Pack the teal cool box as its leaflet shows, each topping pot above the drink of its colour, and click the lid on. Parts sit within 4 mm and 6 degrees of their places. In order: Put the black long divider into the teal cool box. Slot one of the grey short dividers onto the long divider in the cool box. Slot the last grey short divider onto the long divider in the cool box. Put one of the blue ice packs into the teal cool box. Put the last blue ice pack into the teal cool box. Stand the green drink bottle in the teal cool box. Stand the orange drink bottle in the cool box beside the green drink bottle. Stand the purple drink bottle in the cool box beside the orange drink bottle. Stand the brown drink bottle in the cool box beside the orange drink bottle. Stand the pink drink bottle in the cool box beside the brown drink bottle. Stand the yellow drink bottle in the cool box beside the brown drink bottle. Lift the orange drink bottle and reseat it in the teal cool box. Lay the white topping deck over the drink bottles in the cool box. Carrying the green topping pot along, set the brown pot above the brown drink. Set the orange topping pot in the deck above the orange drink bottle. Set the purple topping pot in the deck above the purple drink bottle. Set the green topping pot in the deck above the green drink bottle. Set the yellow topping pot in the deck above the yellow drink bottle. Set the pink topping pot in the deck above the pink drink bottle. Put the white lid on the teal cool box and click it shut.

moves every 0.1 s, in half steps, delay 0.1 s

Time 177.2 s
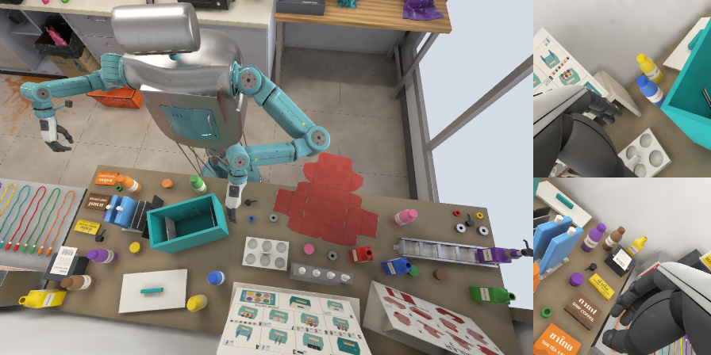C568 R290727381500600500487500401017t515531624i521563625m504562625e320714458 L469727314500600500512500599096t515512623i521394624m504394625e541692362

R500544500e502544496 L500544500e497558496
R500544500e502544496 L500542500e497558496
R500544500e504544497 L500544500e496560496
R500544500e504542497 L500544500e496562496
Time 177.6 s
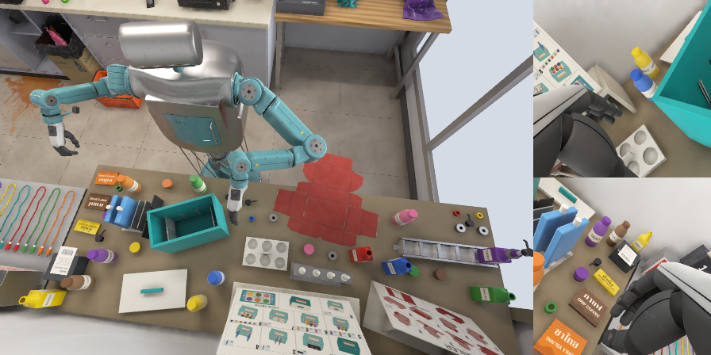C568 R290735381500600500488500401017t515531624i521563625m504562625e321724457 L469735314500600500512500599096t515512623i521394624m504394625e540704361

R502536501e499540497 L500536500e494558495
R502526501e497532496 L499524502e495552493
L499510502e493534496
Le496514500
